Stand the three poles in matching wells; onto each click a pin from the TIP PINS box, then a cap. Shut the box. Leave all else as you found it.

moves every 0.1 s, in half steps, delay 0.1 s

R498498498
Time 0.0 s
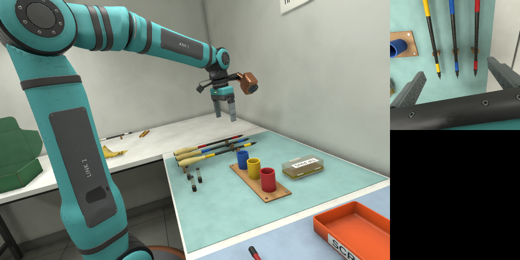C517 R523555451500600500462500593110

B499497500
B496489500
B492479500
B487468500
B483459500
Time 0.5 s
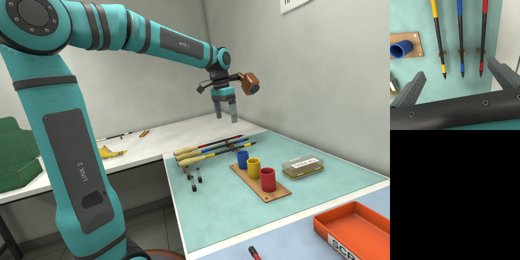C517 R523555444500600500462500593110

B481451500
B479446500
B477441500
B476439500
B476438501
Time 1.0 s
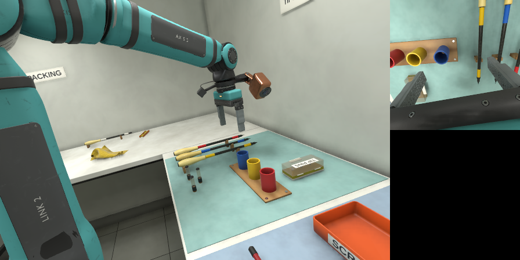C517 R523555414500600500462500593110

B476440501
B478444500
B480449500
B483456500
B486465500
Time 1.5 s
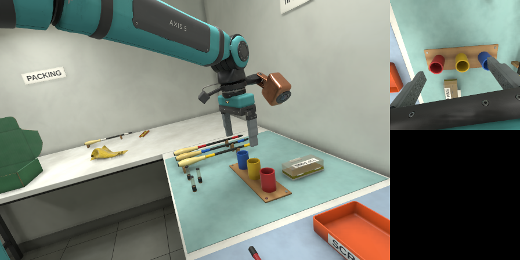C517 R524555381500600500462500593110

B490475500
B494485500
hold
hold
hold
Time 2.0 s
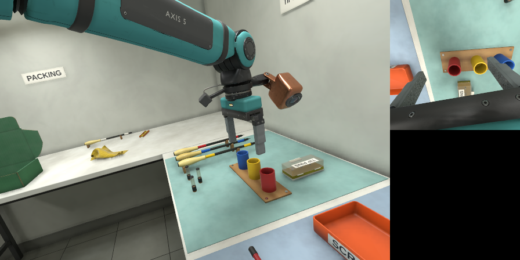C517 R524555371500600500462500593110

hold
R498496498
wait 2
R510506512501506492494
R523516527501514486500
R539530544500522476500
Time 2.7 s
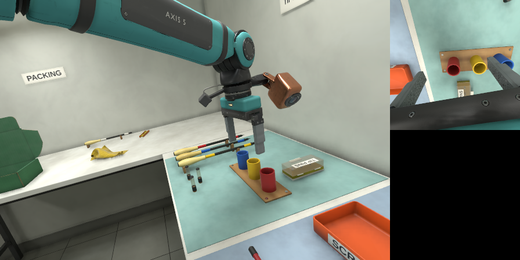C517 R524555372501600500463500593109

R547536556501526472500
R552540561502528468500
R553540563502530466500
R555540563503530464500
R553538563503530464500
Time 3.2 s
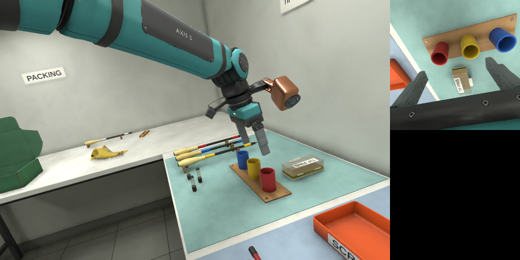C517 R534563383521598498481506598104

R553538563505530464500
R554538561504530466500
R554538561502530466500
R554538561502530466500
R552538561502530466500
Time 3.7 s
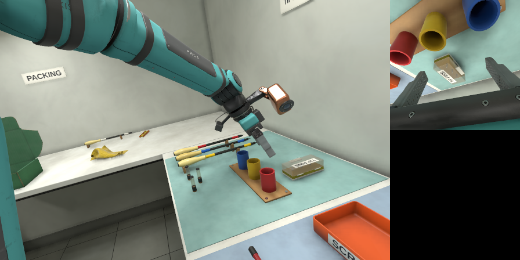C517 R546572397544590493506505600104

R551534556502528468500
R542528547503524472500
R530520534502518478500
R517510519
hold
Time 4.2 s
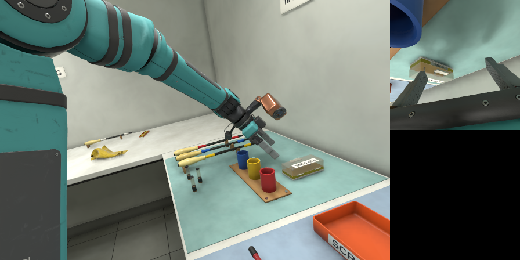C517 R556580409561578483527500596104

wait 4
R498496498
R499494496
hold
hold
hold
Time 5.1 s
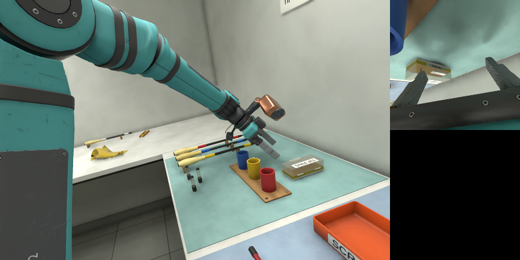C517 R557580409562577482527500596104

R507514497
R515532495
R523546494
R529546495
R529530495
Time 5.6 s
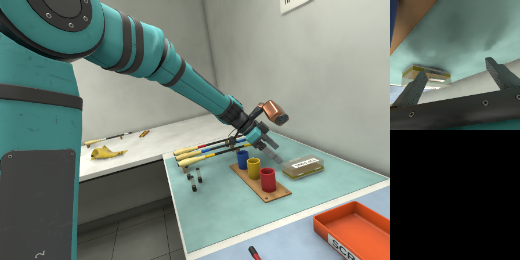C517 R560586409562577482527500596104

R529510497
R521490498
R515472497
R514454488
R520440479
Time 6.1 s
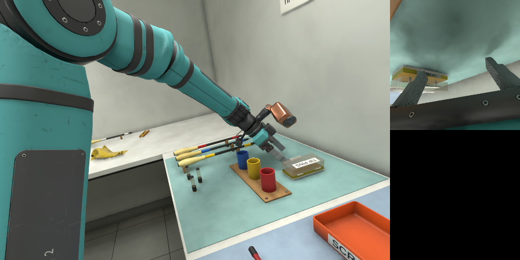C517 R565586409561577482527500596104

R525436466
R527438456
R525448444
R522460435
R518476434
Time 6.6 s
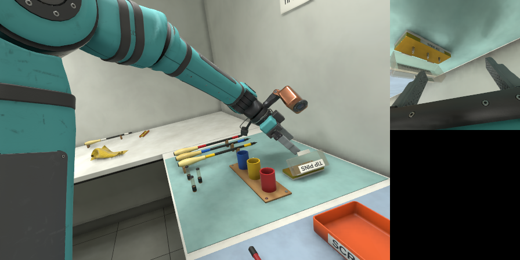C517 R570575401561577483527500596104

R515486442
R510496459
hold
hold
hold
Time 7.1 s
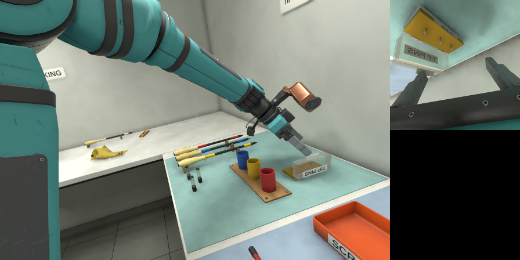C517 R573573392562577483527500596104

hold
R481496517499498504460
R458494539500494512460
R431496562500488520460
R412498577501484529464
R401500583502482533500
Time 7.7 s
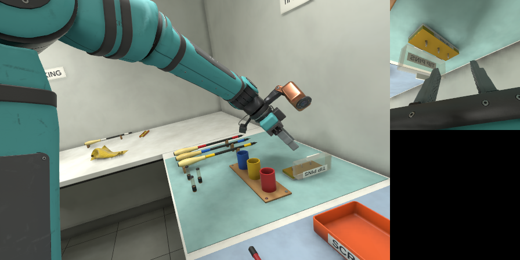C517 R565573399556581485523502597043

R394500586502482535500
R392500586502482535500
R392500586501482537500
R392500588501482537500
R392500588501482537500
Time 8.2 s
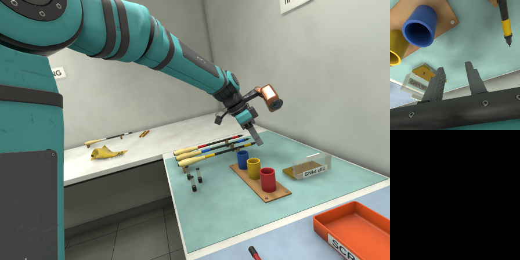C517 R543573417536593491509506599036

R392500588501482537500
R392498586502482535500
R392498586503482537500
R390498585503482537500
R390496585501482537500
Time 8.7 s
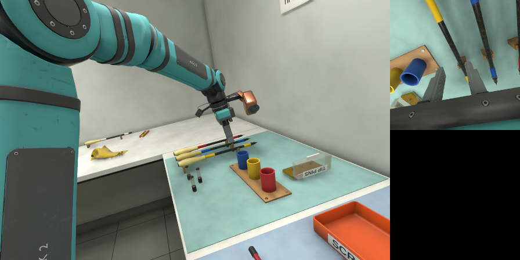C517 R520574436512599495494506600036

R390498585502482535500
R393496584502482535500
R400496579502482535500
R417494564503486529500
R436496547502490523500
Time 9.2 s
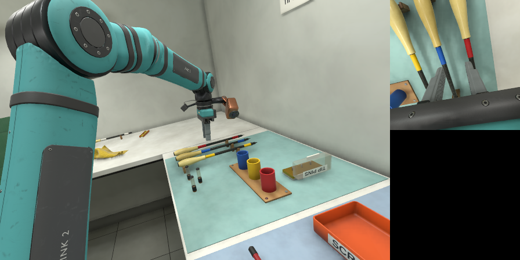C517 R496574455485599495479502598036

R462496528
hold
hold
R498496498
hold
hold
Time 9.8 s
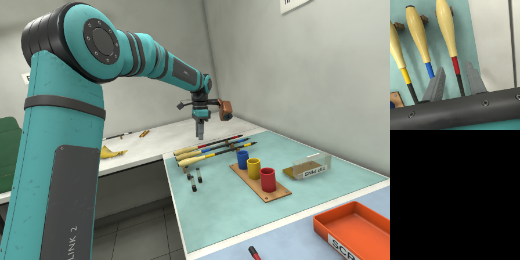C517 R492573459480598495477500597036

R498512498
R498530498
R498548498
R500556498
R501554496
R501546496
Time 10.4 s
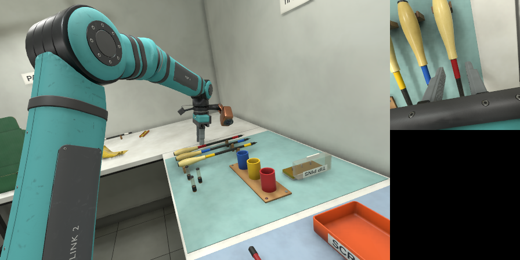C517 R491581459480598495477500597036

R501528496
hold
hold
R498496498500500500464
hold
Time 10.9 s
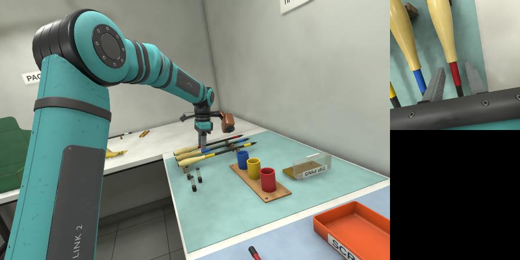C517 R492587459480598495477500597036

hold
hold
R498492498
R498470498
R501444496502500498500
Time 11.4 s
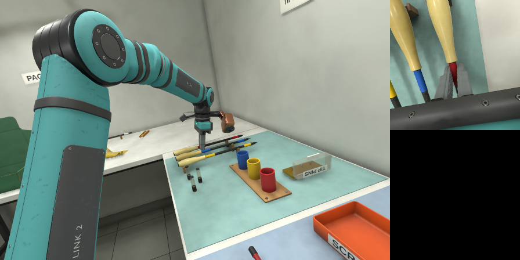C517 R492587459480598495477500597009

R510416481504500491500
R521404463506500481500
R534414439508500469500
R543430423509500461500
R548446415510500455500
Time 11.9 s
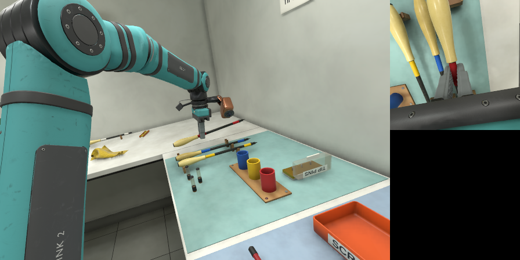C517 R496570452492600498477500597009

R551452412511500453500
R551454410511500451500
R551456410511500451500
R552456408511500451500
R552458408511500451500
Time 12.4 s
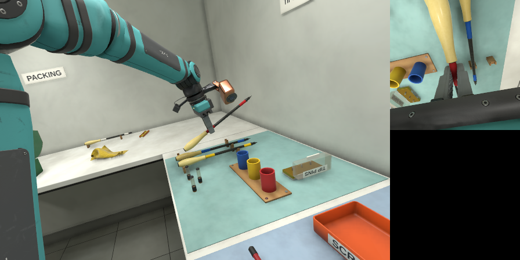C517 R507561434526596507477499597009

R552458406511500451500
R552458406511500453500
R552458406511500453500
R550460406511500451500
R551460404511500451500
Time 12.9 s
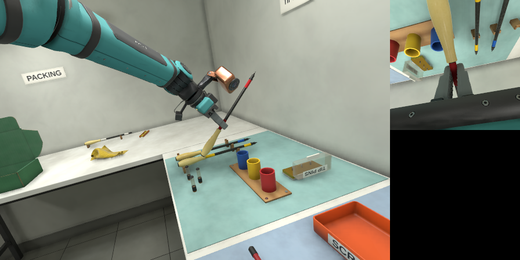C517 R518552414557581514477499597009

R551460404511500451500
R551462404511500453500
R549464403511500453500
R549466403511500451500
R549464401511500451500
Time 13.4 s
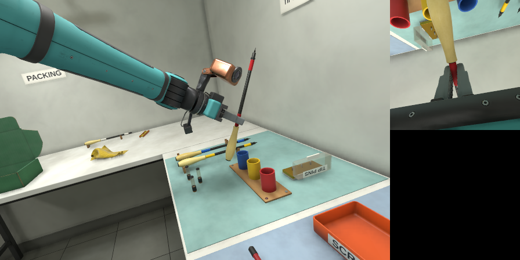C517 R529545394581555520476500597009

R547466403511500453500
R544472406510500457500
R532490427509500465500
R522506447505500474500
R511512472503500484500
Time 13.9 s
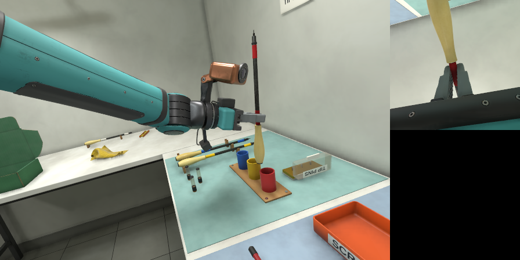C517 R539540374594524523476500597009

hold
hold
hold
hold
R498514498
R498532498
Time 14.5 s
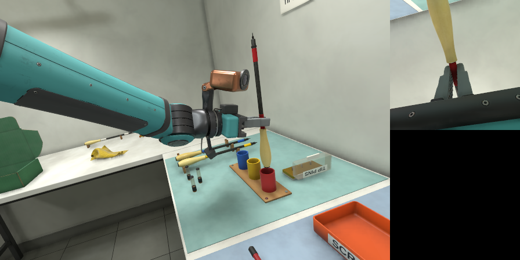C517 R540541373595521523476500597009

R500548498
R500556500
R498556500500502500500
R498554498
R498544498
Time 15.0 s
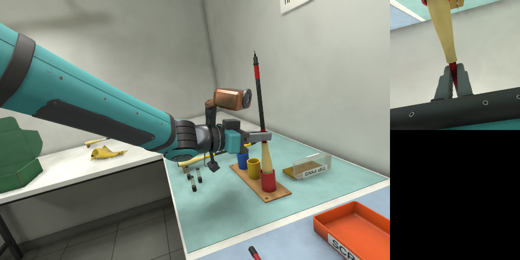C517 R540552373595521523476500597009

R498532498
R498520498
hold
hold
hold
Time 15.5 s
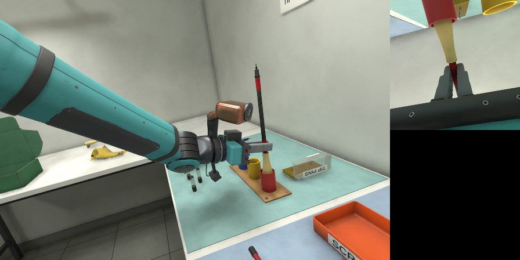C517 R540558373595521523477500597009

hold
R500496500500500500527
hold
hold
R498498498
R485496495
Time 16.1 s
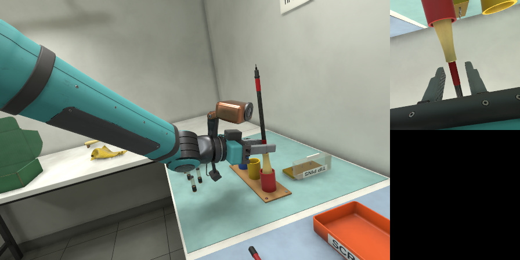C517 R540558373595521523477500597036

R459490488
R438490496499500508500
R430496515496500522500
R438508535491500535500
R454516550490500543500
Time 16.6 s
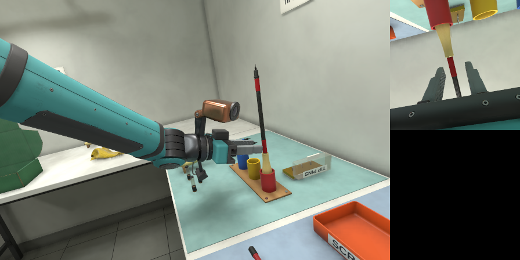C517 R530558374594528522477500597036

R463518558490498545500
R468518561489498547500
R468518561489498547500
R468518561490500545500
R468518561490500545500
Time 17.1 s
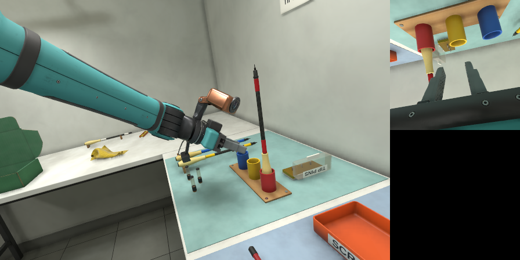C517 R523562386579558519477501597036

R468518561490500545500
R467516559491500547500
R465516558491500547500
R465516558490500545500
R465516558490500545500
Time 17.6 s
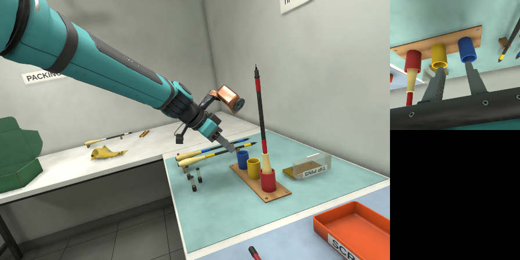C517 R515567401552584512477500597036

R465516558490500545500
R465512558491500547500
R465512558489500547500
R465512558490500545500
R465512558490498545500
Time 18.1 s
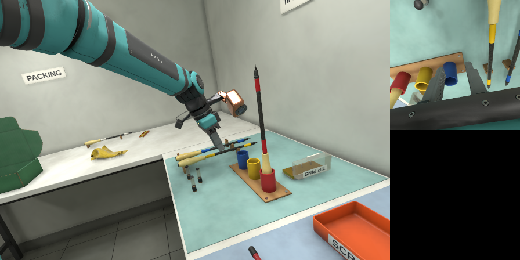C517 R508570414522598504477501597036

R465508558492498545500
R465508558492500545500
R467506557490500545500
R470506549491500539500
R476504540494500531500
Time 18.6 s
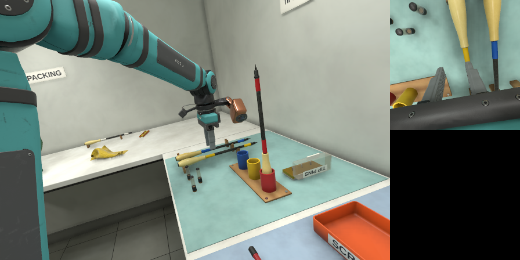C517 R501572425492600498476500597036

R483502525496500522500
R490498512
hold
hold
hold
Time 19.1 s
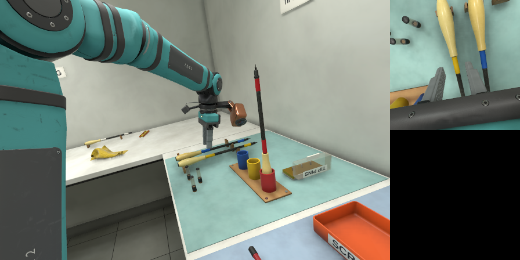C517 R499573430480598495476500597036

hold
R500514498
R501532496
R499550496
R499558496
R498554498
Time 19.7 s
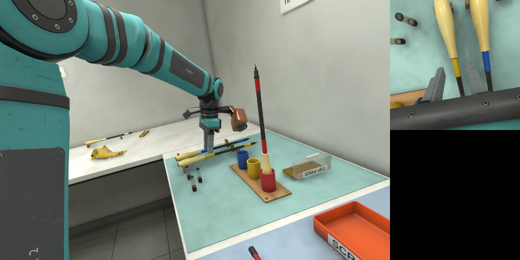C517 R499580430480598495476500597036

R498546498
R500528498
hold
hold
R498498498500500500464
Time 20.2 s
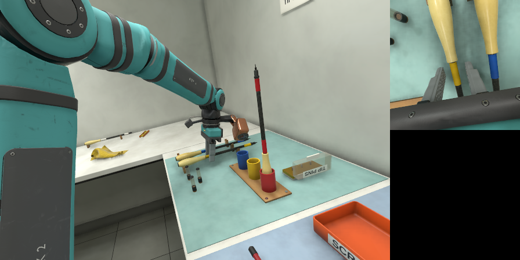C517 R499587430480598495476500597036

hold
hold
hold
R500492498
R500470498
R501444496500500498500
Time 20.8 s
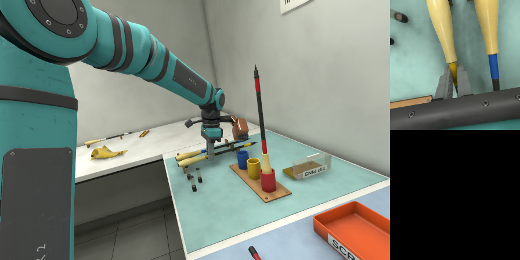C517 R499587430480598495476500597009

R510420488504500489500
R521412477506500477500
R531422467509500465500
R536438462510500457500
R538454460510500455500
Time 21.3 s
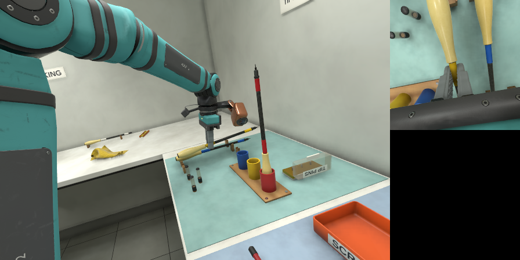C517 R502573427491600498476500597009

R540460461511500453500
R540464459511500453500
R540462459511500453500
R540462459513500454500
R538462458513500454500
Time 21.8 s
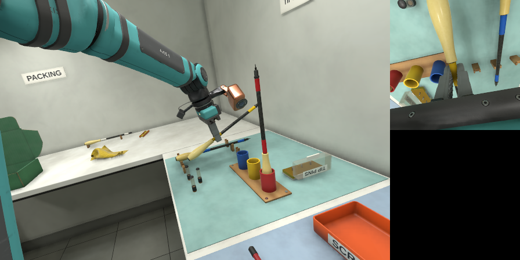C517 R511564419524597506476500597009

R538460458511500453500
R538460458511500453500
R538460458511500453500
R536460458511500453500
R536458458511500453500
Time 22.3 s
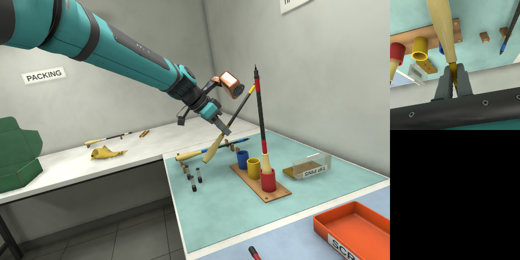C517 R519557410555582513477500597009

R536458458513500454500
R537456456513500454500
R535456456511500453500
R535456456511500453500
R534456458511500453500
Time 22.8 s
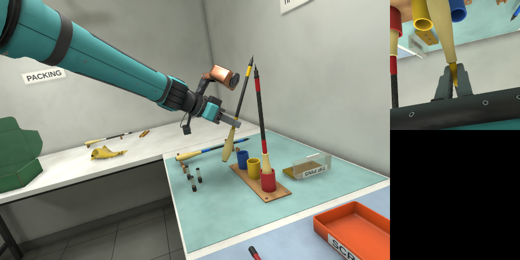C517 R527548401580557519477500597009

R532458457510500455500
R530460459510500457500
R525478466509500463500
R517496477507500473500
R509504485
